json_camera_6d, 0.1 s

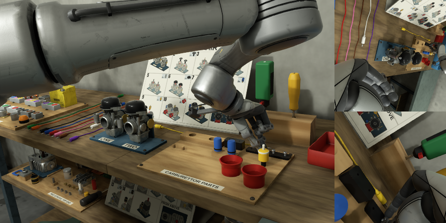R 247 89 841, 46 88 7, 58 -36 73, 0, tips 17 40 134, 17 61 135, 7 47 75, -11 44 66. L -403 -183 1087, 26 9 -96, -54 -81 -22, 22, tips 15 -31 134, 25 -69 136, 6 -70 135, -11 -70 131. Base. Camera 1204, -8 -95 -30
{"right": {"position": [0.247, 0.089, 0.841], "rotation": [-0.675, 0.295, 0.676, 0.576, -0.362, 0.733], "gripper": 0.000, "thumb": [0.017, 0.040, 0.134], "index": [0.017, 0.061, 0.135], "middle": [0.007, 0.047, 0.075], "ring": [-0.011, 0.044, 0.066]}, "left": {"position": [-0.403, -0.183, 1.087], "rotation": [0.798, -0.581, 0.163, -0.544, -0.809, -0.222], "gripper": 0.022, "thumb": [0.015, -0.031, 0.134], "index": [0.025, -0.069, 0.136], "middle": [0.006, -0.070, 0.135], "ring": [-0.011, -0.070, 0.131]}, "base": [0.000, 0.000, 0.000]}

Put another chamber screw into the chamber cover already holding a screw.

{"right": {"position": [0.246, 0.083, 0.838], "rotation": [-0.675, 0.295, 0.676, 0.575, -0.362, 0.733], "gripper": 0.000, "thumb": [0.018, 0.044, 0.133], "index": [0.018, 0.058, 0.134], "middle": [0.007, 0.047, 0.074], "ring": [-0.011, 0.044, 0.066]}, "left": {"position": [-0.403, -0.183, 1.087], "rotation": [0.797, -0.581, 0.163, -0.544, -0.809, -0.222], "gripper": 0.022, "thumb": [0.015, -0.032, 0.135], "index": [0.025, -0.069, 0.136], "middle": [0.006, -0.070, 0.135], "ring": [-0.011, -0.070, 0.131]}, "base": [0.000, 0.000, 0.000]}
